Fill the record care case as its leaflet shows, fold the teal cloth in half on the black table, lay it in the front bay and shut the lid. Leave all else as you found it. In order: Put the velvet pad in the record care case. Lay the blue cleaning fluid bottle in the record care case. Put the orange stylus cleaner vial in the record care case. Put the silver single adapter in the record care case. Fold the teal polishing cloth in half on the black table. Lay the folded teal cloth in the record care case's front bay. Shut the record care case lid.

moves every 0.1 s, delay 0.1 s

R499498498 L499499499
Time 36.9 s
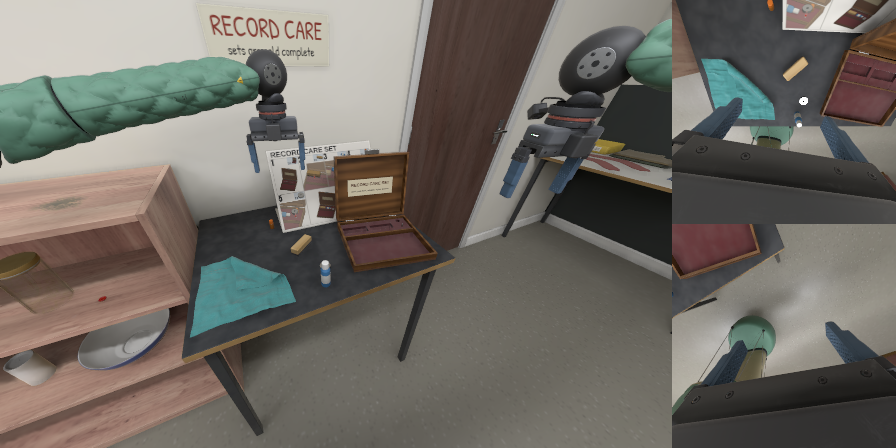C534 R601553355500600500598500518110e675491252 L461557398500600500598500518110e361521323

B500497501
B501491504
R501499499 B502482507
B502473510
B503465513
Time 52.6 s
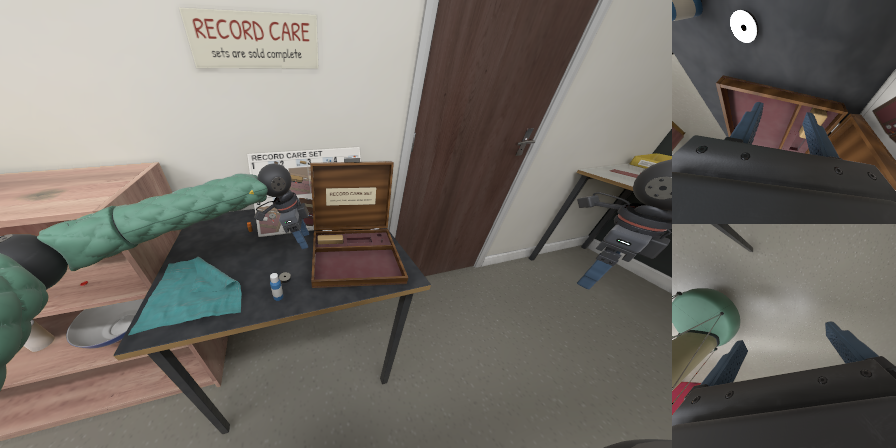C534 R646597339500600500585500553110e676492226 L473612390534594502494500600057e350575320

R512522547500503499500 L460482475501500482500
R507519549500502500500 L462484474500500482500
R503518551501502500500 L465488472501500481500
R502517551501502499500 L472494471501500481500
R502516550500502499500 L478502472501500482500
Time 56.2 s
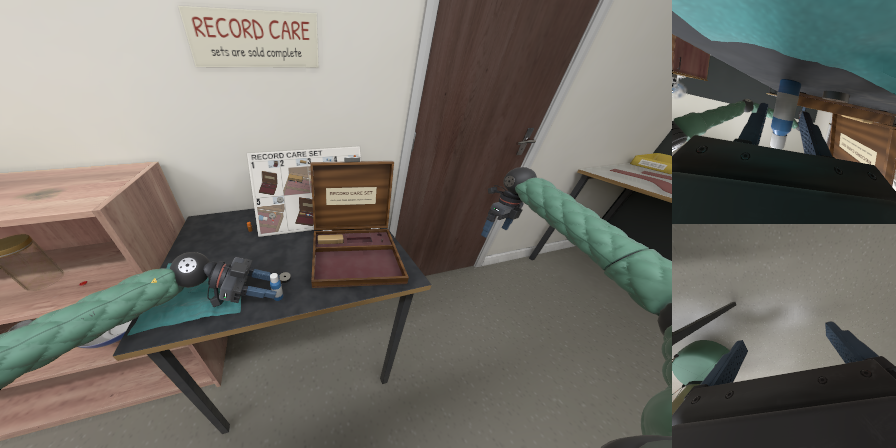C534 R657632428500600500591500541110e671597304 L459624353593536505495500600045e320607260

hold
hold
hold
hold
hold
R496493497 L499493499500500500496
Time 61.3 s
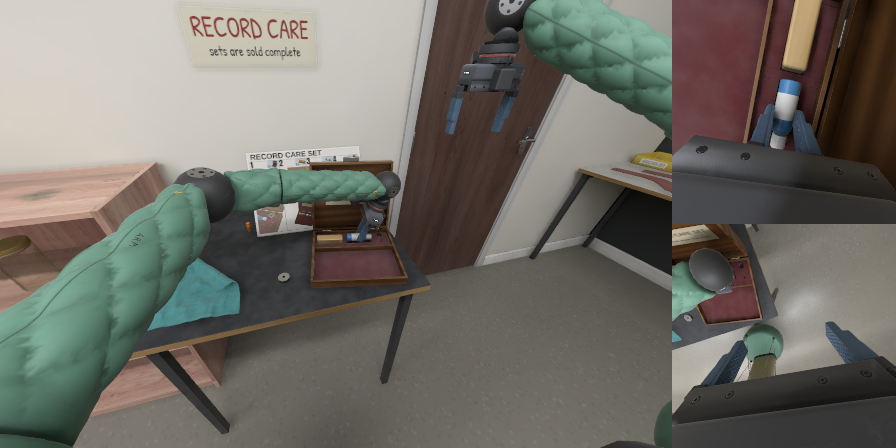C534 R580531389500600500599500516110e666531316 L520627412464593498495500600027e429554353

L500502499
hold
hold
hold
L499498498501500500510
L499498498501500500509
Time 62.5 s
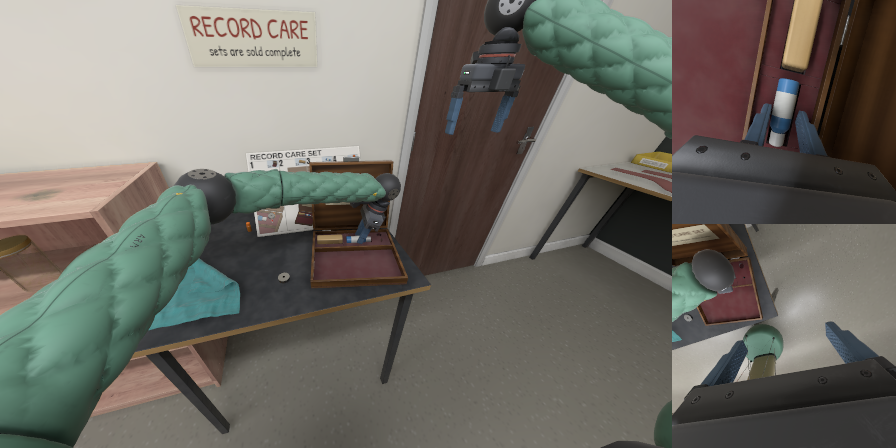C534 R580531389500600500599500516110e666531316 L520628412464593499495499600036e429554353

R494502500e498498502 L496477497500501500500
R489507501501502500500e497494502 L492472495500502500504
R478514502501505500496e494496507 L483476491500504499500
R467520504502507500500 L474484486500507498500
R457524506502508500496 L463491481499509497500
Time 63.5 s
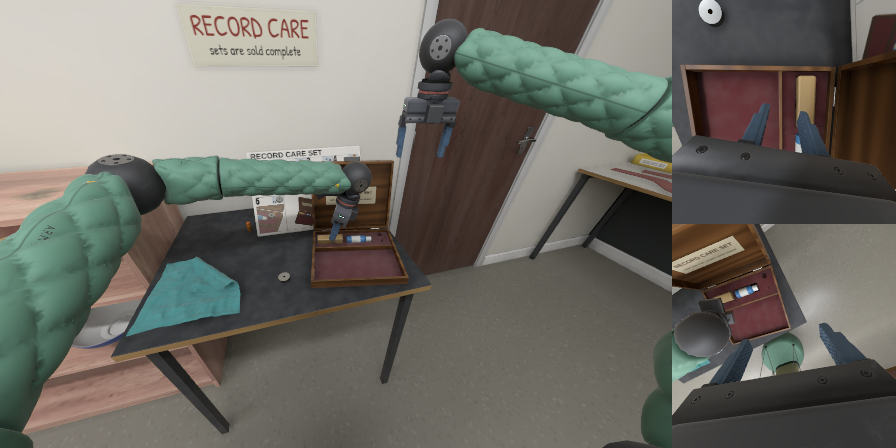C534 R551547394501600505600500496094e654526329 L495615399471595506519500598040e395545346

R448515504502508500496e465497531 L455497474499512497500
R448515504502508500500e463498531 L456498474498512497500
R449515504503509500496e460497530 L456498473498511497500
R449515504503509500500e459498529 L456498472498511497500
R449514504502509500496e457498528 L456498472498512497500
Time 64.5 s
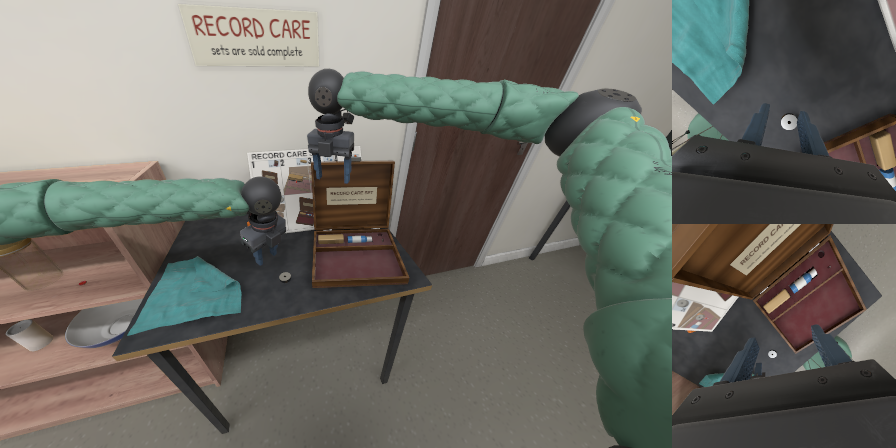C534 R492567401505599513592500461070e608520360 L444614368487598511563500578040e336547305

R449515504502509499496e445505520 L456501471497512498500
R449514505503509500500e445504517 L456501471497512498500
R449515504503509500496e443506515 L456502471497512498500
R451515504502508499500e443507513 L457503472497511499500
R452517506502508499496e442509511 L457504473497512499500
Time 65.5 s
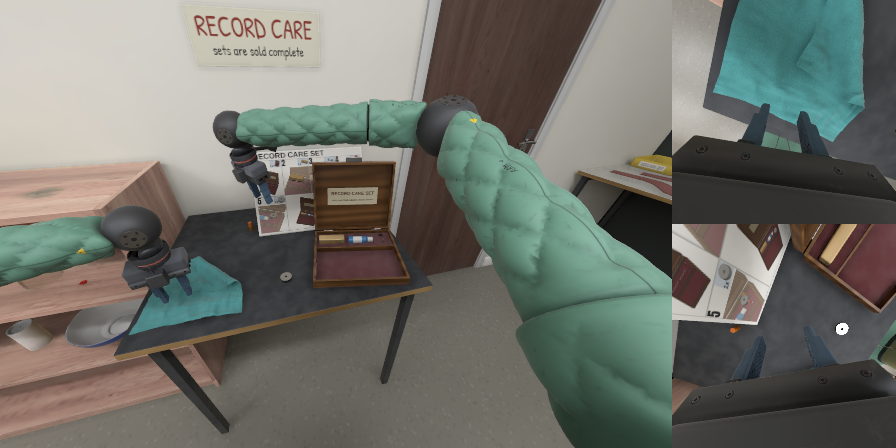C534 R438588409516597516573499432051e550526371 L396620338499600504591500541040e308554244

R463528520502509499500e442525498 L461506477497511500500
R465531523502509499500e441527495 L466506479497509500500
R469532524502509499500e441530493 L477504486498506500500
R471534526503510498500e440533489 L486502491499504500500
R476532526503509499500e444533488 L494500496
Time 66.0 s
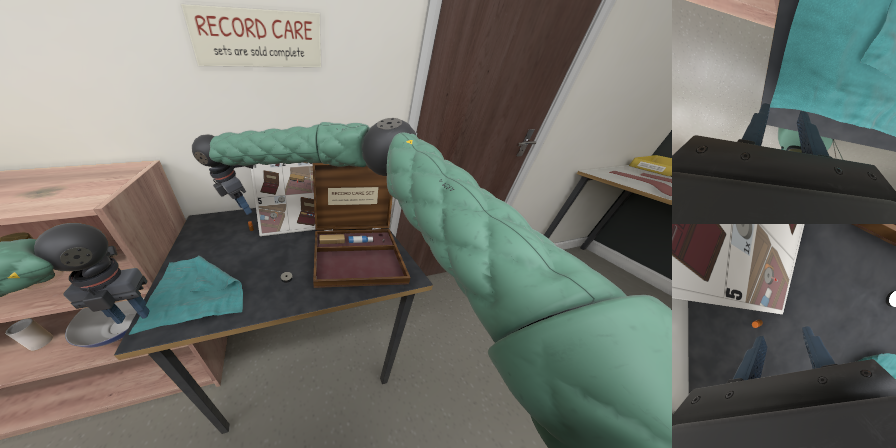C534 R420603420521597515561499421051e528535370 L379623329500600500596500526040e306556226

R482527523502507499500
R488519518501504500500
R494511510501502500500
R500503505
hold
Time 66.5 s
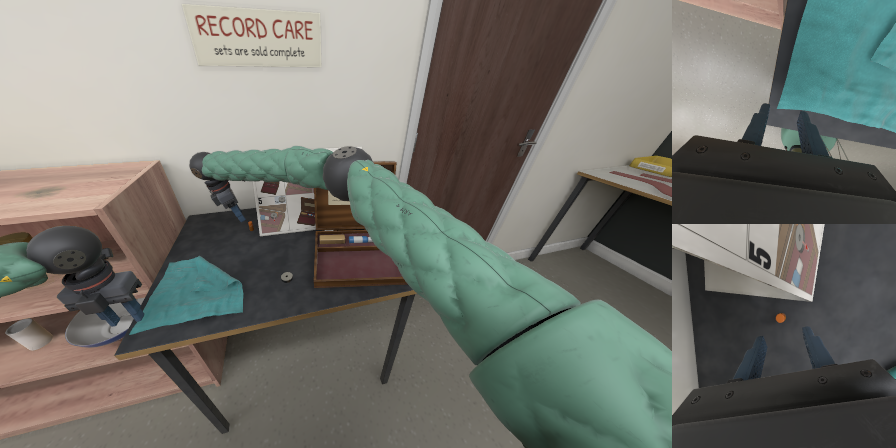C534 R410617431525596514551499414051e509547364 L377624327500600500597500525040e306557224

hold
R501499499
hold
hold
hold
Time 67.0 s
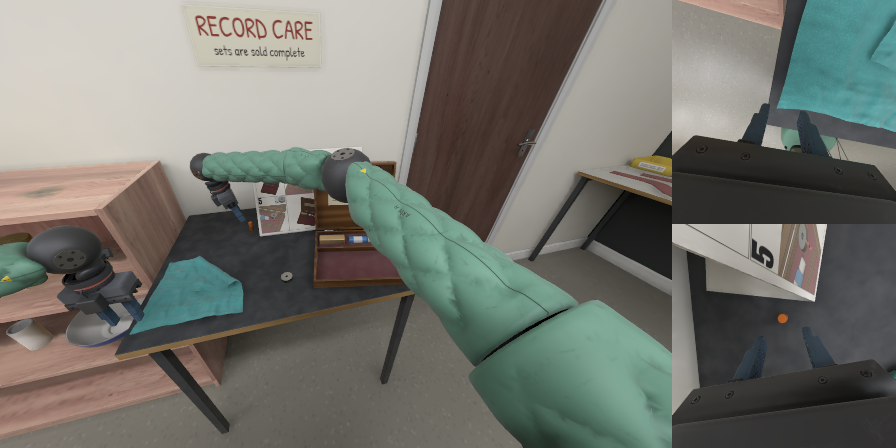C534 R410617432525596515551500414051e508547364 L377624328500600500597500525040e306557224

hold
hold
R502498499 L502498499
R504498499 L503498499
hold
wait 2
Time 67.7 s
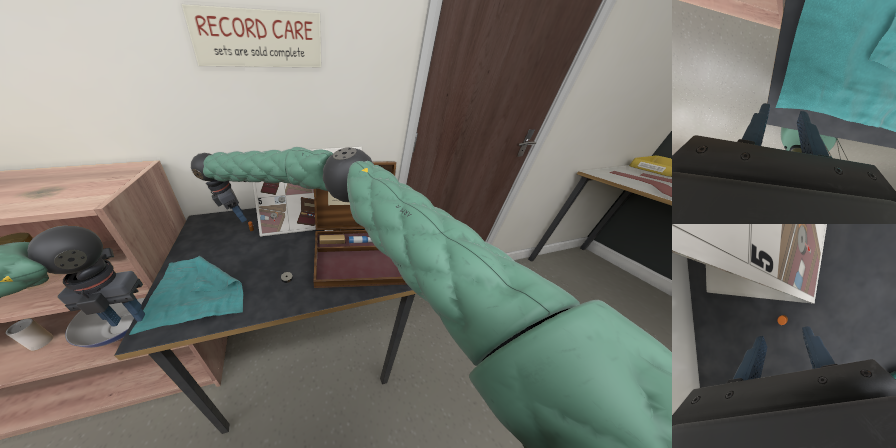C534 R411617432525596515551500414051e509547365 L378624327500600500597500525040e306557225

R503503500500501500488
R506507502
R510514504 L501498500
R513519506
R512520505e495515498
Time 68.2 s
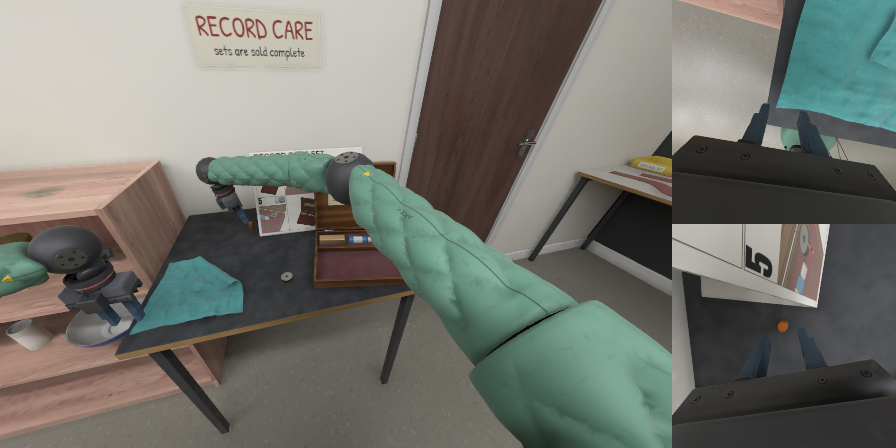C534 R414624434525596515551500414039e512551366 L378624328500600500597500525040e306557225

R509517503e493514497
R505512501
R504510500
R503504500
hold
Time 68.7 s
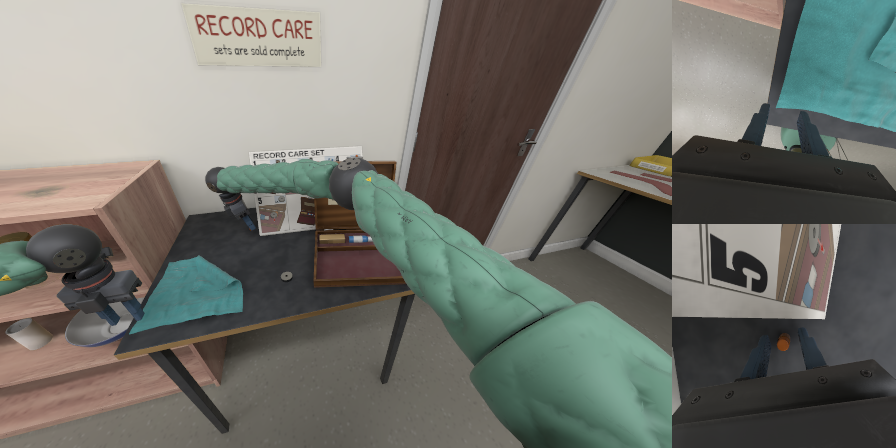C534 R416630435525596515551500414039e513553367 L378623328500600500597500525040e306557225

hold
R501497499501501500474
hold
R501498498500500500500
hold
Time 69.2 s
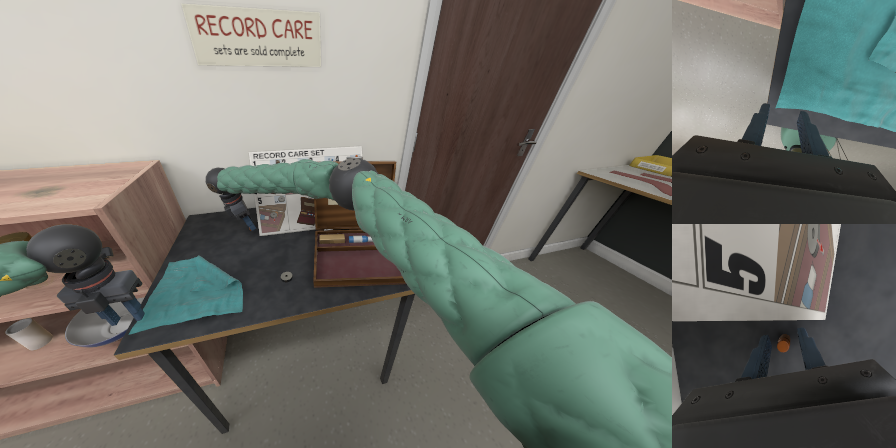C534 R416630435526595515550500413016e513553367 L378623328500600500597500525040e306557225

hold
R501499499500500500496
hold
hold
R501492499
R501485499
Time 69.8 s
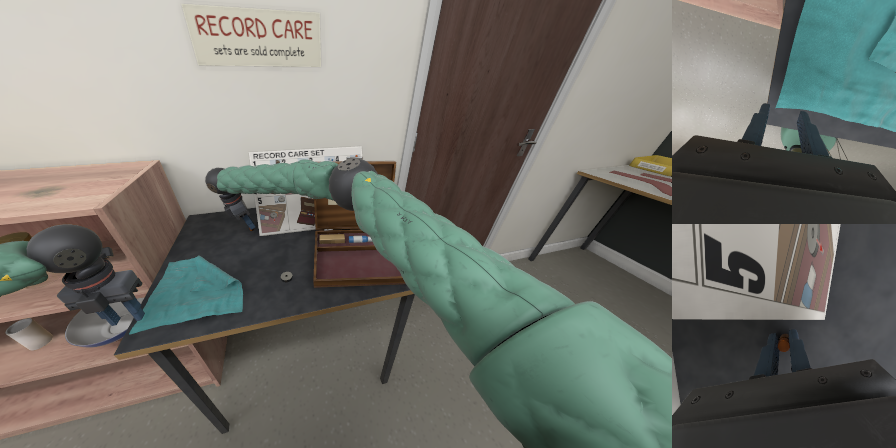C534 R416630435526595515550500414015e512553367 L377623328500600500597500525040e306557225

R497477499500499501500
R490474498500498500500
R478481497500497500500
R469492496500495500500e452509478
R466497494501492500500
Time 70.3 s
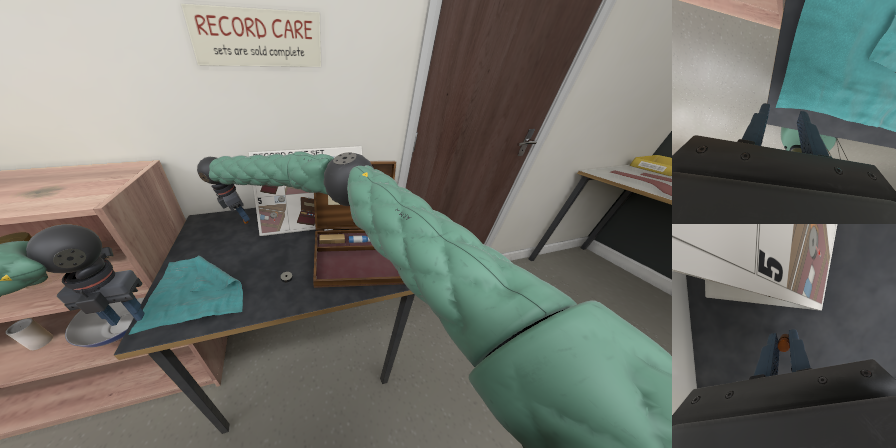C534 R409621435525596515553500415015e503550363 L377623328500600500597500525040e306556225

R469497491501490500500
R484497487500489500500
R501494485500489501500
R521491483500489501500
R535489481500489500500e544484517
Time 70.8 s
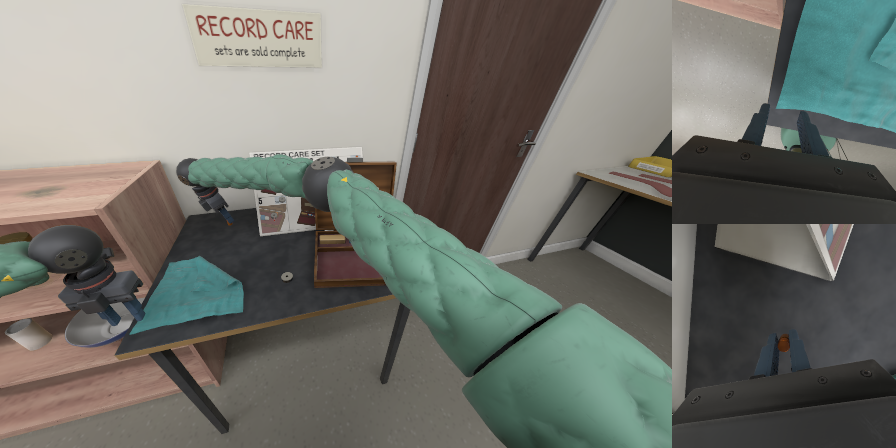C534 R400620430522595520567500426015e501550361 L378624328500600500597500525040e307557225

R544488480500490500500
R550488480499491500500
R551489481499492500500e554490513
R552489482499492500500e552490510
R553490482499492499500e551491507
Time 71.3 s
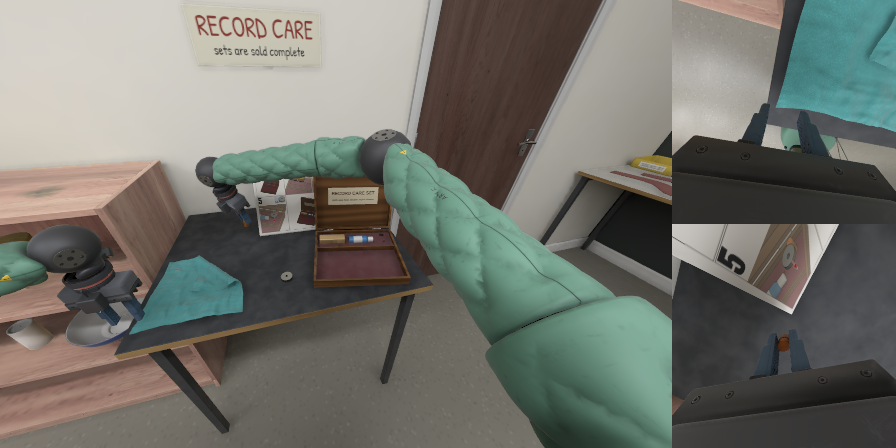C534 R422614420517595525580501440015e533538371 L377623328500600500597500525040e306557225

R553489483499493499500e550492504
R553489482499493500500e550493502
R554489482499492500500e553491499
R554489482500492500500
R553489482500493500500
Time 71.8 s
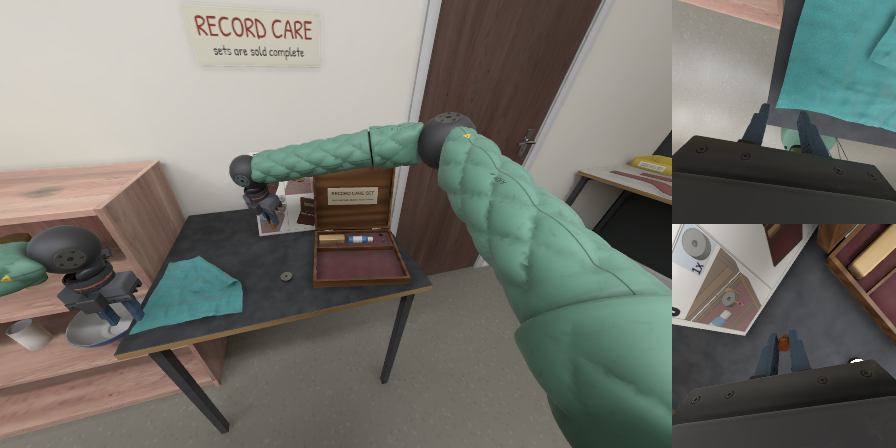C534 R452609409513595527589501454015e570529372 L377624328500600500597500525040e305557224

R554489483500492500500e550497493
R554490485499492499500e551496490
R553493488499492499500e551498488
R555494491500492500500e551502486
R556496496500492500500e553505484
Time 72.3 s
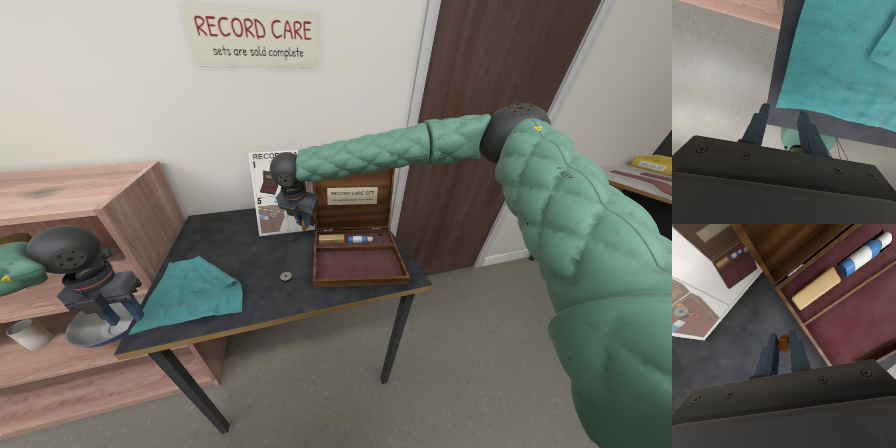C534 R477605402509595528594500467015e595526367 L377624328500600500597500525040e305557224

R556499499499491500500e551507482
R555501504499491500500e549508480
R554503508500491500500e545510479
R553505513500491499500e542511479
R552508517500492499500e540513479
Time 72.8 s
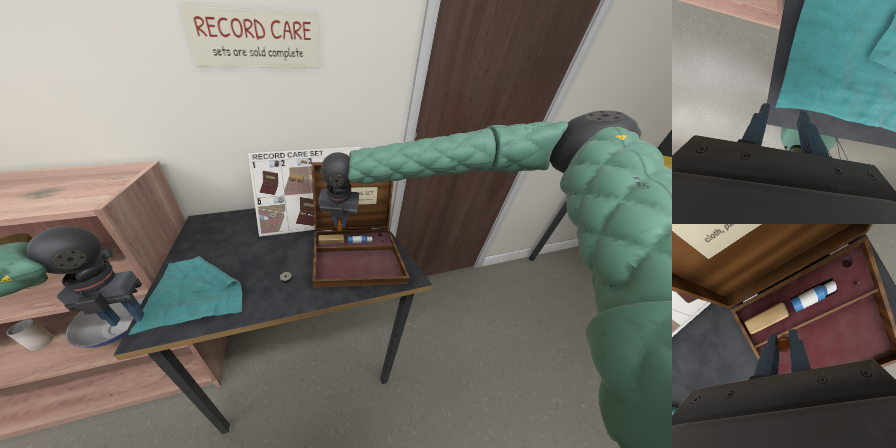C534 R507605403504596529599501484015e625529355 L376624328500600500597500525040e305557225

R549510521500492500500e534516481
R548512524501492500500e530516482
R544513525501492500500e523514485
R541515524500493500500e519513487
R531520519500495500500
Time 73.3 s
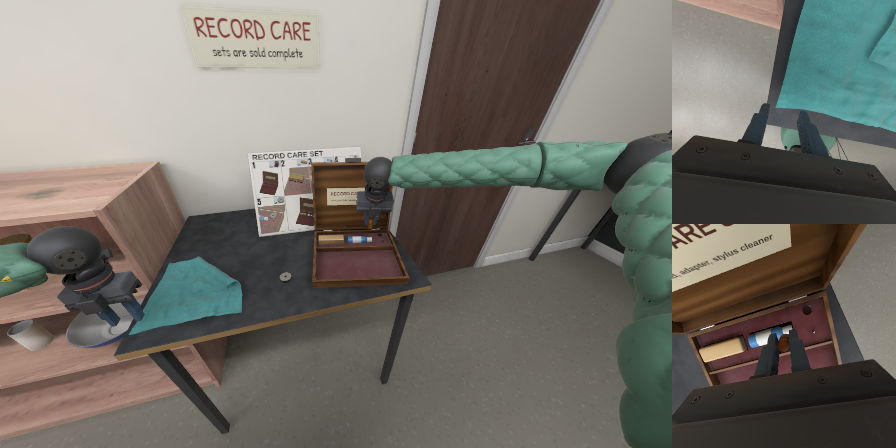C534 R532612415500595530600500499015e644536343 L376624328500600500597500525040e304557224

R520524513501497500500
R509521505501498500500
R505516501
R502507500
hold
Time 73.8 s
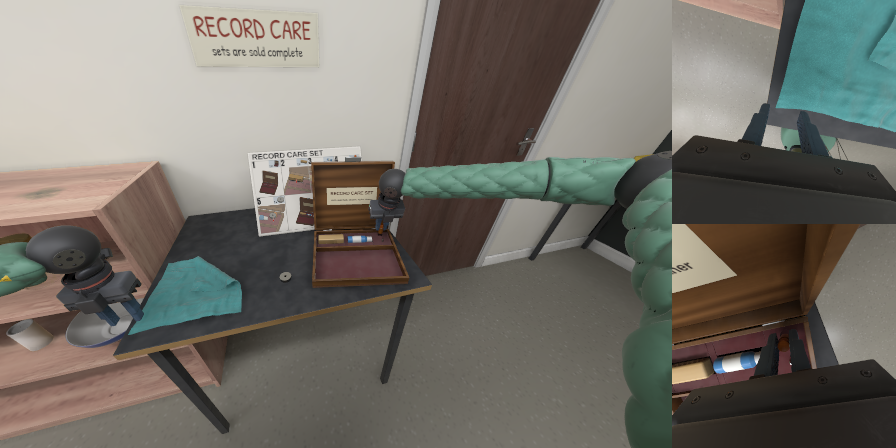C534 R542623421498595530600500505015e649542340 L376624328500600500597500525040e304557224

hold
hold
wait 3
R500499499
hold
R500499499
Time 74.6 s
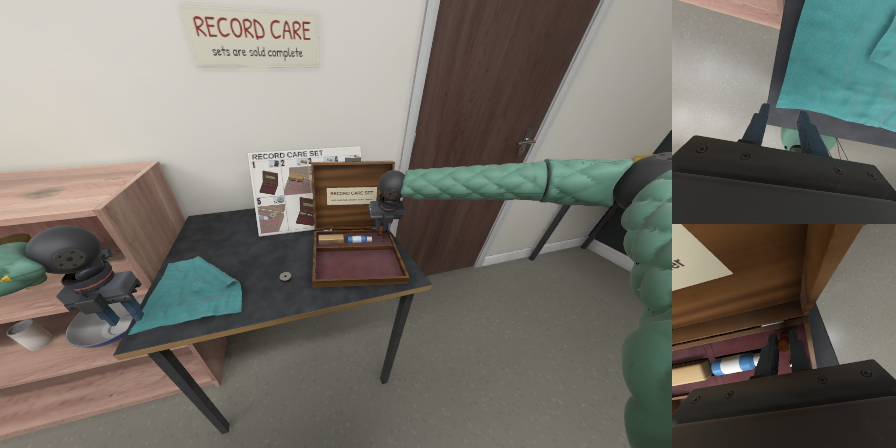C534 R542623422498595530600500505015e649542341 L376624328500600500597500525040e304557224

hold
hold
R502502499
R502505499
R502506500
R501507500
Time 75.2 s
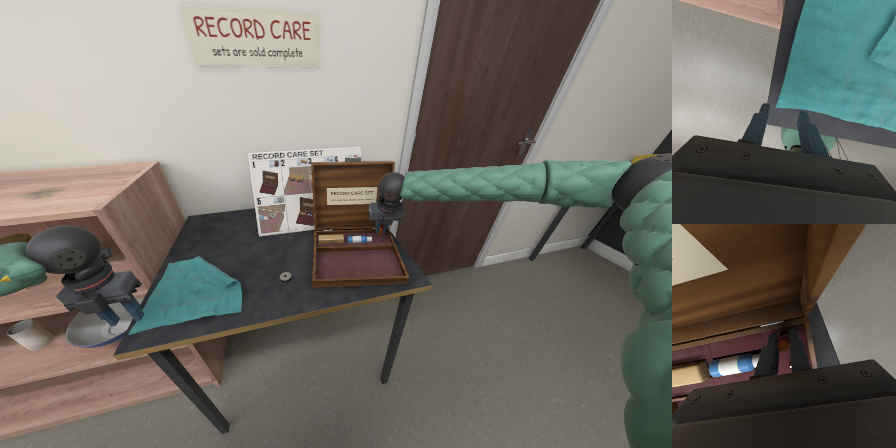C534 R542625422498595530600500505015e649543341 L376624328500600500597500525040e304557224

R501507499
R501509498499500500500
hold
hold
hold
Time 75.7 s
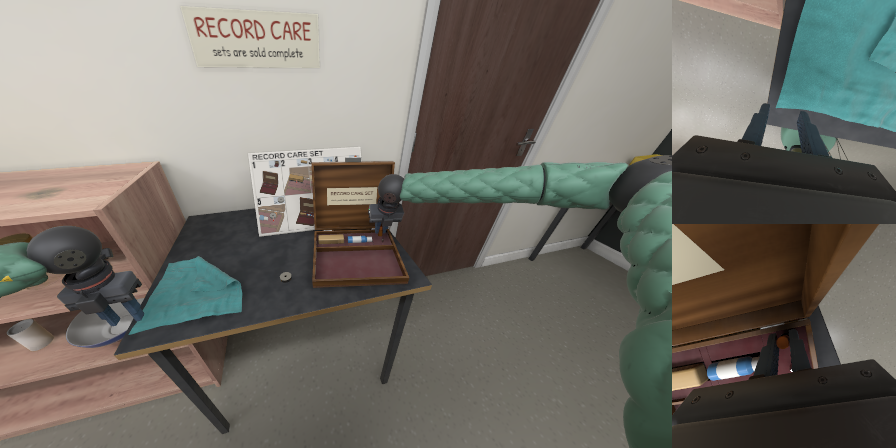C534 R542626422498595531600500505016e648544342 L376624328500600500597500525040e305557225

hold
R501499498499500500500e495497504
R501493499500500500500
R501491500503500500500
R501493500505500500500
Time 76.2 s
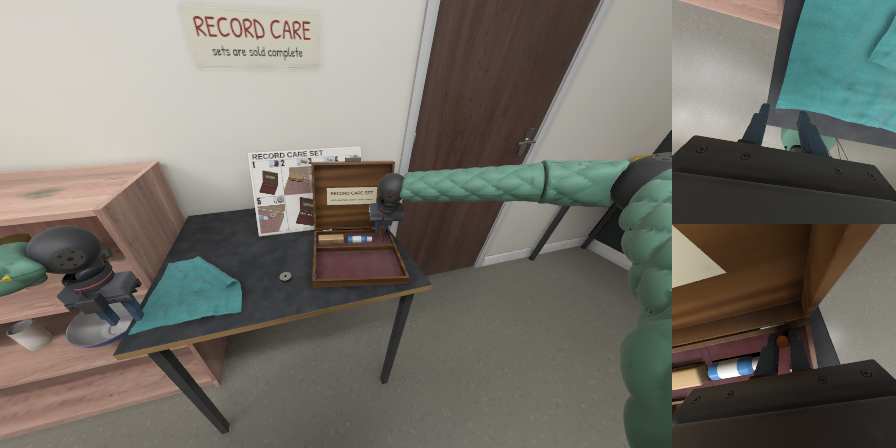C534 R542625422498595532600500505015e649543341 L376624328500600500597500525040e304557224

R501497499506500500500
R501498499506500501500
R501499500506500501500
R501499500506500500500
R501499500506500500500
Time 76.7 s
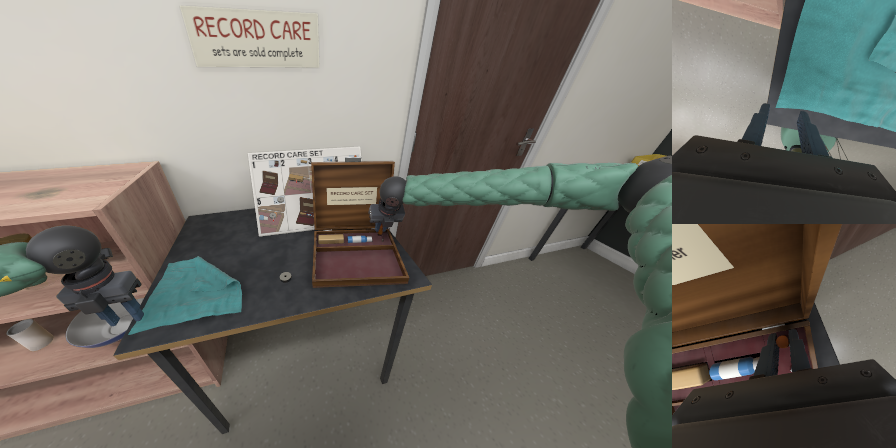C534 R542624423498591542600500505015e651544339 L376624328500600500597500525040e304557224

R501499500504500500500
R501499499502500500500
hold
hold
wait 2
R501502499
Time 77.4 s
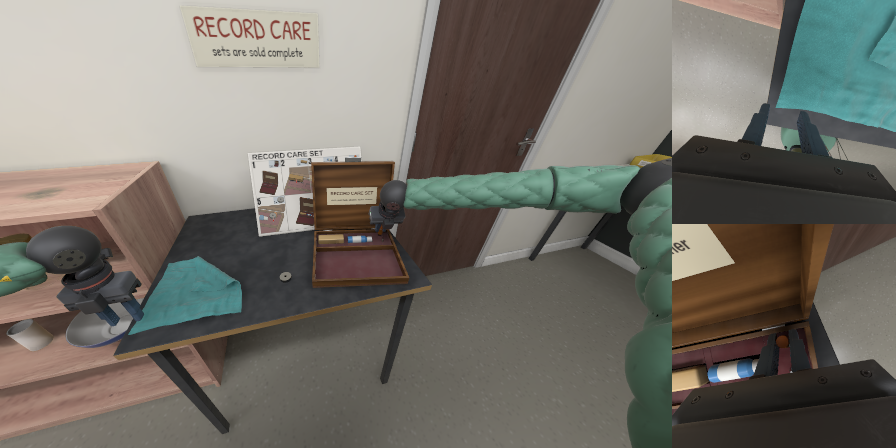C534 R542624423498589546600500505015e651544339 L376624328500600500597500525040e304557224

R501506499
R501508500
R501507500
R501504499
hold
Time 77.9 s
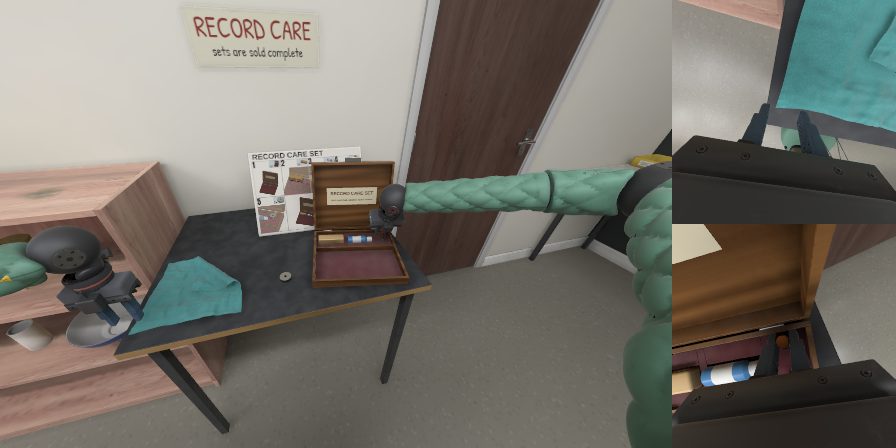C534 R542628423498589546600500505015e651546339 L376624328500600500597500525040e304557225

hold
R501500500500500500510
hold
hold
hold
hold
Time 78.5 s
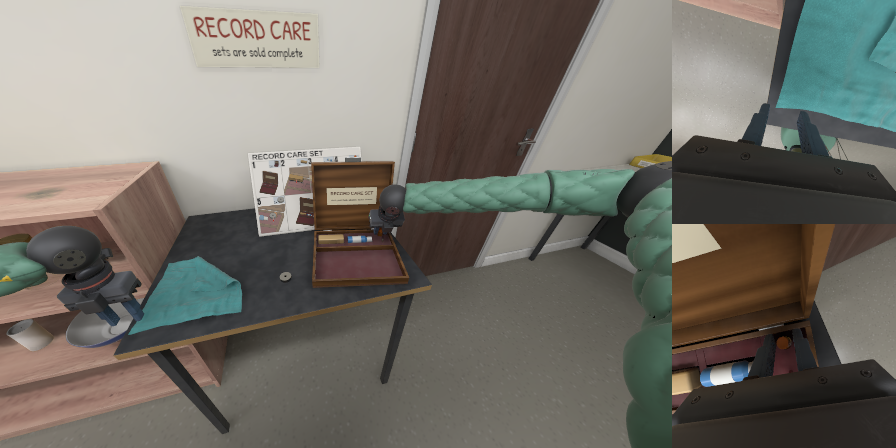C534 R542628423498589546600500505025e651546339 L376624328500600500597500525040e304557225

hold
hold
hold
R500494499e495496504
R500487499e497493502
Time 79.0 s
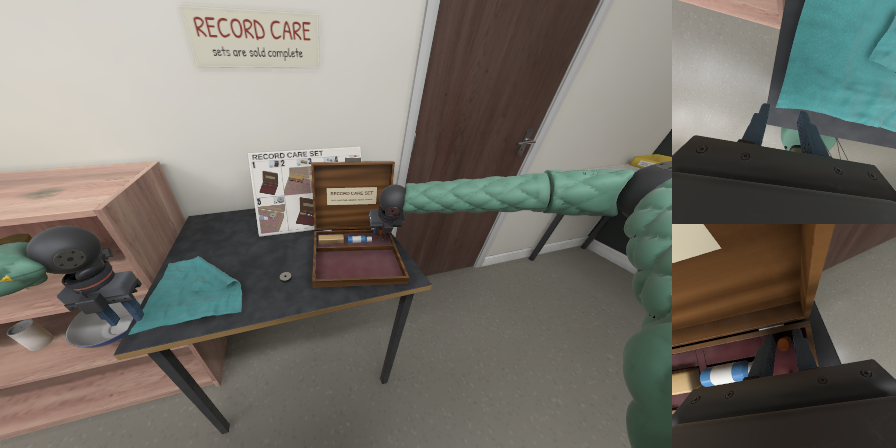C534 R542628423498589546600500505025e651546339 L376624328500600500597500525040e304557225

R497477497499500500500e497492502
R492471493498500500540e494490504
R481476486497500500540e487488510
R470485479495500500540e478489517
R461491474493500500534e472492522
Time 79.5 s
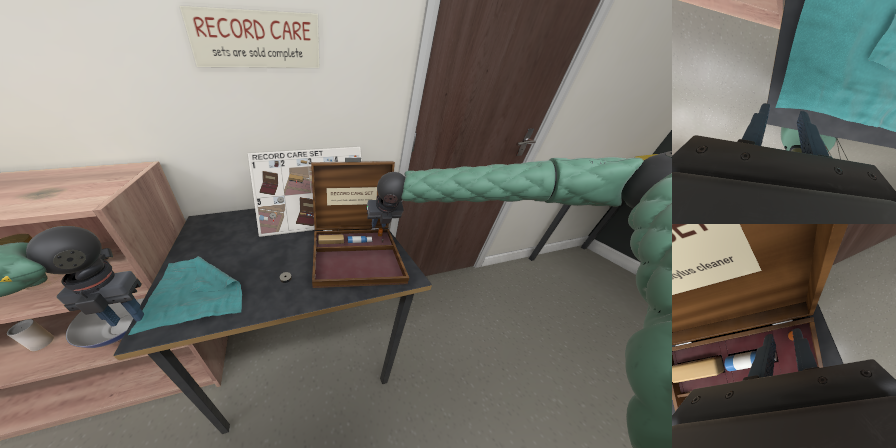C534 R536617419498590543600500505044e647539342 L376624328500600500597500525040e304557225

R456494471492500500500e467493525
R455495470492500500500e466495525
R454495468492500500500e461496526
R455497468492500500500e459496525
R455499469493500500500e459497524
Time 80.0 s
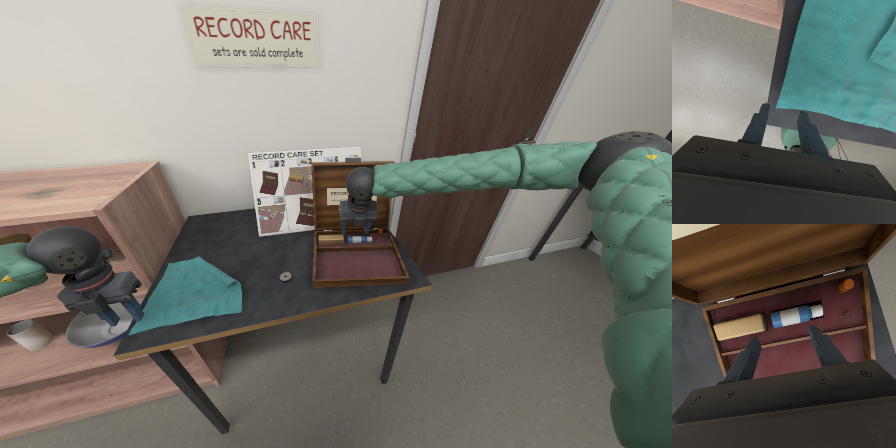C534 R511614403498596529600500505068e629535354 L376624328500600500597500525040e305557224

R454500469492500500500e456500524
R453502469492499500500e454501523
R454503470492499500500e455502521
R455503470492500500500
R454505470492500500500
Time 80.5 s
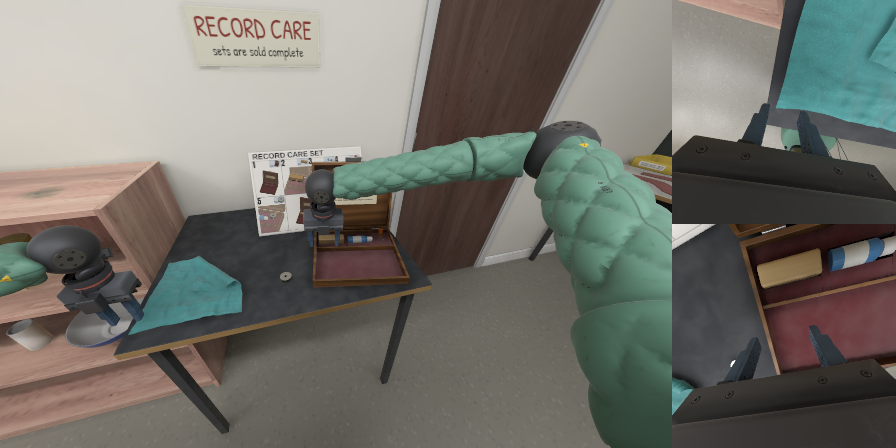C534 R486616386499599515600500506068e607534365 L376624328500600500597500525040e305557225

R455507470492500500500e452509517
R459507474493500500500
R464506477494500500500
R475505482495500500500
R486503489
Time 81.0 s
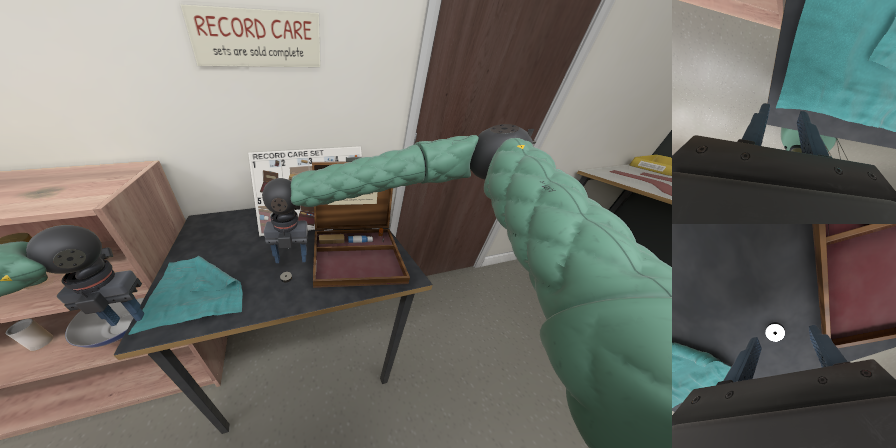C534 R463620372500600501600500505068e586538372 L377624328500600500597500525040e305557225

R494500495499500501500
hold
hold
hold
hold
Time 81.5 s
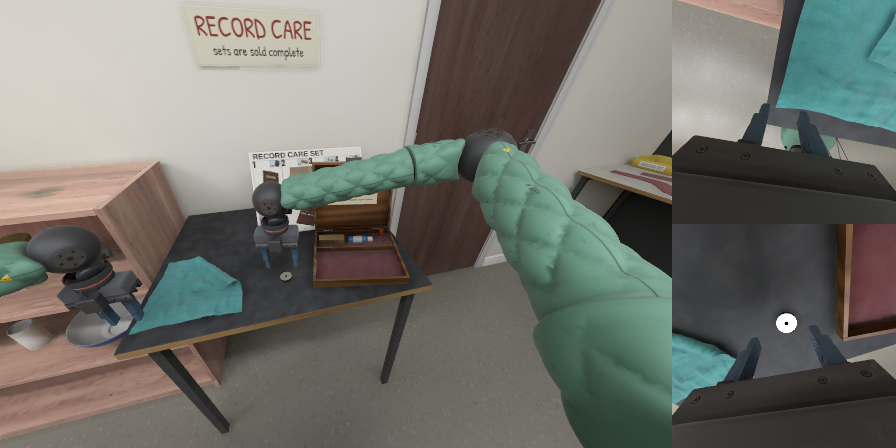C534 R460620370500600499600500505068e584539372 L377623328500600500597500525040e305557225

R502503499500500500488
R502508500
R503516501e496508502
R504521501e496511502
R504521500501499500500
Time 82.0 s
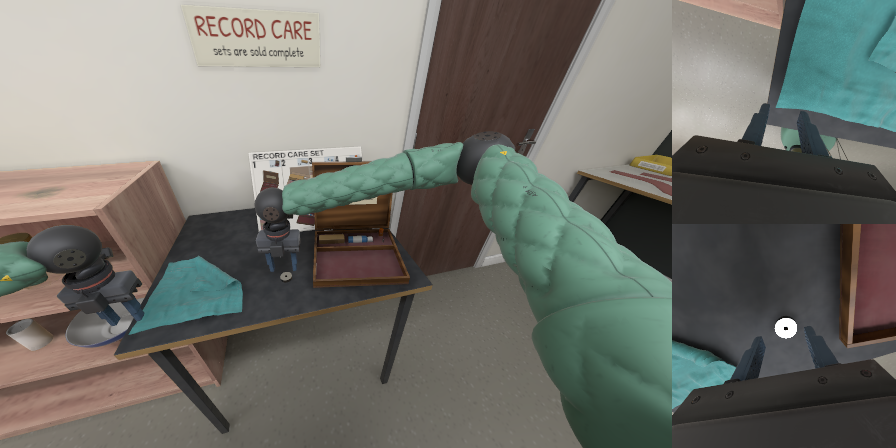C534 R461627371500600499600500505056e584541372 L377623328500600500597500525040e305557225

R503518499
R501512499
R501509499
R501504500
hold
